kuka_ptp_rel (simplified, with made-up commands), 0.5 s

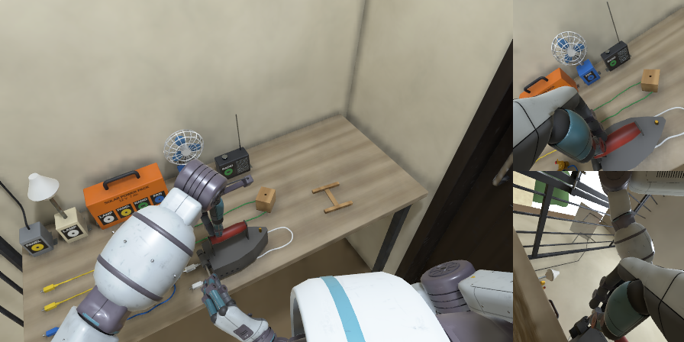R joints 46 -2 -110 78 -99 -75 89, 394 392 71, 92 39 2, -21 45 87, 4, tips 22 44 152, 34 69 154, 9 68 153. L joints 20 60 -13 128 43 -94 60, 503 372 166, -23 -10 -97, -89 -39 25, 0, tips 21 -48 153, 30 -63 155, 6 -58 151. Torso joints 543. Camera -22 262 927, 69 -1 -73, -8 -100 -6

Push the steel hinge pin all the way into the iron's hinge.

R: PTP_REL {A1 -0.18, A2 0.25, A3 -0.11, A4 0.61, A5 -0.15, A6 -0.10, A7 -0.48}
R: GRIP(15.6)
R: SET_thumb({thumb_x -0.5, thumb_y -6.0, thumb_z 1.6})
R: SET_index({index_x 0.3, index_y 6.4, index_z 0.5})
R: SET_middle({middle_x 0.5, middle_y 5.6, middle_z 1.2})
L: PTP_REL {A1 -0.03, A2 0.04, A3 0.05, A4 0.11, A5 0.00, A6 -0.03, A7 0.06}
